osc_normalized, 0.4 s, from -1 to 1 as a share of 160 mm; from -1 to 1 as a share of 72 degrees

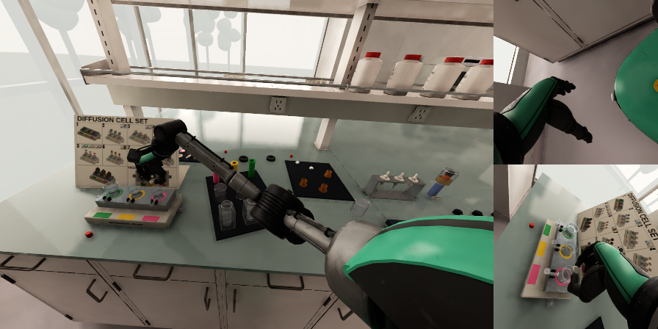R 637 -28 981, 0 -1 -100, 79 61 0, 6, tips 18 32 106, 18 60 108, 6 45 63, -10 43 56, -22 42 51. L 131 312 418, -13 16 -98, -99 7 14, 96, tips 15 12 123, 21 -106 124, 4 -106 125, -13 -107 122, -28 -104 102. Base. Head -32 28. Camera 121 -48 1344, 70 -47 -54, -53 -85 5

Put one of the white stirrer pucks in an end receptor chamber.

[0.011, 0.020, 0.003, 0.000, -0.001, 0.004, 1.00, 0.000, 0.000, 0.000, 0.000, 0.000, 0.000, 0.000, 0.000, 0.000, 0.000, 0.000, 0.000, 0.000, 0.000, 0.000, 0.000, 0.000, 0.000, 0.000, 0.000, 0.000, -1.00, 0.000, 0.000, 0.000, 0.000, 0.000, 0.000, 0.000, 0.000, 0.000, 0.000, 0.000, 0.000, 0.000, 0.000, 0.000, 0.000, 0.000, 0.000, 0.000, 0.000]
